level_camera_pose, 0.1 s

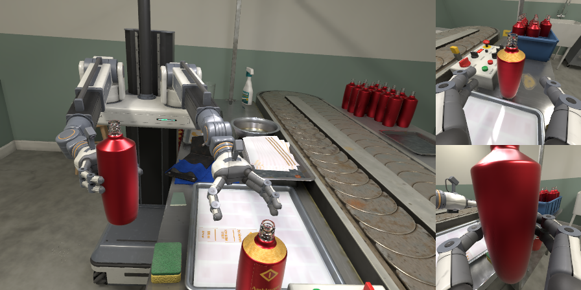R -198 319 548, 74 -1 -68, -68 -1 -74, 72, tips 0 -44 145, 12 45 147, -12 45 146. L 80 338 479, 27 32 -91, -96 1 -28, 108, tips 0 63 146, 12 -62 147, -12 -61 147. Camera 529, 3 38 92, 100 -7 0
R451580387574499432432499426072t500500500i500500500m500500500 L520584370527532409404501472108t500500500i500500500m500500500

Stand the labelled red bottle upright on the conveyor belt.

R451579387574499432432499426057t500533492i500470495m500470495 L520585367527532409404501472103t500496500i500504500m500503500
